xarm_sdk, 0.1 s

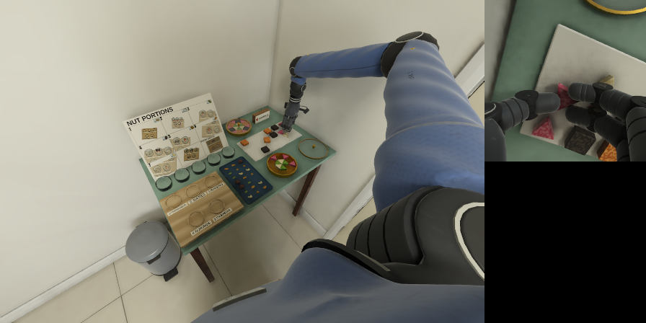R 800 -723 831, 0 0 -100, -45 89 0, 7, tips 0 -17 159, 15 12 161, -15 11 161. Base. Camera 127 -47 1536, 59 -32 -74, -47 -88 0
arm.set_servo_cartesian([799.9, -723.4, 831.0, -179.8, 0.0, -153.2])
arm.set_gripper_position(37)
arm.move_thumb(0.0, -17.4, 159.4)
arm.move_index(15.2, 12.4, 160.6)
arm.move_middle(-15.2, 11.2, 160.9)
base.move(0.0, 0.0, 0.0)

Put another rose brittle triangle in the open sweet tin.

arm.set_servo_cartesian([791.6, -712.6, 845.9, -179.9, -0.1, -153.3])
arm.set_gripper_position(1)
arm.move_thumb(0.0, -13.9, 157.0)
arm.move_index(15.2, 9.3, 159.2)
arm.move_middle(-15.2, 10.5, 160.0)
